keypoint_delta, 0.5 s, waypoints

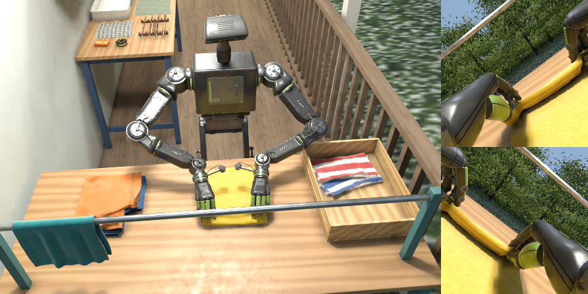R -71 1277 1028, 15 79 -60, 18 -62 -77, 0, tips 16 39 125, 22 55 127, 1 53 126, -13 47 121, -28 49 109. L 102 1273 1041, -10 79 -61, 9 62 78, 0, tips 14 -50 120, 23 -59 126, 4 -60 126, -13 -52 121, -27 -53 109. Base. Camera 2119, -2 66 75, 100 3 0

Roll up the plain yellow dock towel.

R499505504502500500500505506t505541478i497472487m504487493r500500500l500500500 L499506504501502504501502503t506476485i497523489m501512494r500500500l500500500
